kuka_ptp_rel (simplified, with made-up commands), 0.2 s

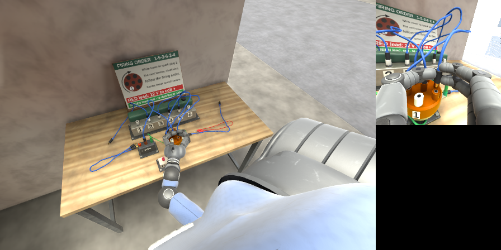R joints -18 1 -15 114 57 -1 78, 604 -367 152, 74 -68 -2, -67 -73 8, 5, tips 0 -16 158, 15 10 159, -15 15 160. Torso joints 938. Base. Head -38 50. Camera 112 -52 899, 51 -40 -77, -62 -78 0

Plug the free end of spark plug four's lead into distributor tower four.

PTP_REL {A1 -0.06, A2 0.07, A3 -0.05, A4 -0.59, A5 0.02, A6 0.74, A7 0.14}
GRIP(0.0)
